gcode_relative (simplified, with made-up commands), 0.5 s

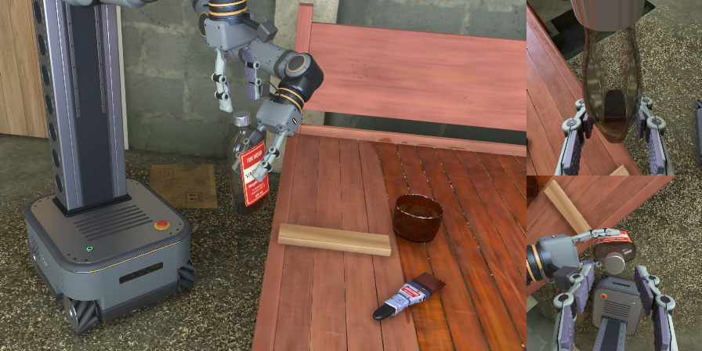R 662 5 387, 4 17 -98, 11 -98 -17, 54. L 666 37 235, 18 -70 -70, -98 -18 -7, 41. Camera 1392 -544 686, -68 58 -45, 62 78 6

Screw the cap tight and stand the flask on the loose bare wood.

T1 G91 G1 X0.2 Y2.6 Z-18.9 A0.0 B0.0 C0.0 S43.9
T2 G91 G1 X0.0 Y0.0 Z0.0 A0.0 B0.0 C0.0 S31.4
